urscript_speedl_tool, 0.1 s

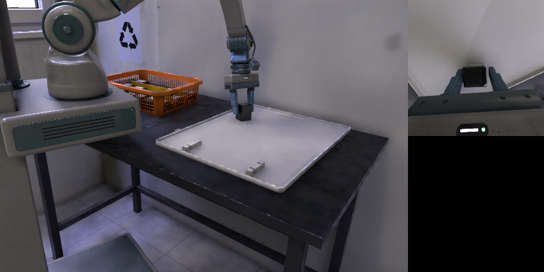R 143 339 1065, 10 97 -20, -88 -1 -47, 51. Base. Camera 379, 1 38 92, 100 -3 0

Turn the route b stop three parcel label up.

speedl(in_tool([-0.012, -0.003, 0.002, 0.01, 1.49, 0.00]), a=5)
rq_move(136)
set_base([0.000, 0.000, 0.00])
